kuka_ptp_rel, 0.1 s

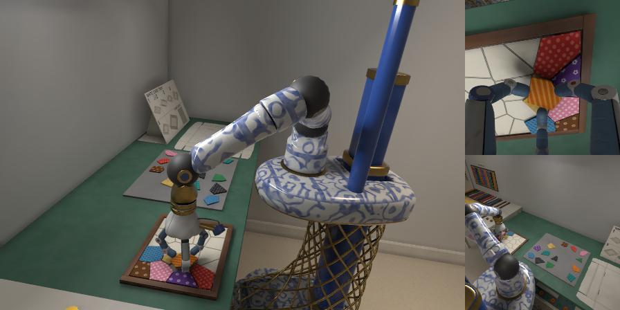R joints -69 62 -47 87 53 56 -32, 465 337 29, -2 1 -100, 80 60 -1, 42, tips 0 -30 133, 25 14 133, -24 13 132. Torso joints 548. Base. Camera 458 964 594, -13 -91 -40, -99 11 9

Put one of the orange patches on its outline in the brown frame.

PTP_REL {A1 0.21, A2 0.20, A3 0.11, A4 -0.24, A5 0.04, A6 -0.02, A7 -0.03}
GRIP(27.1)
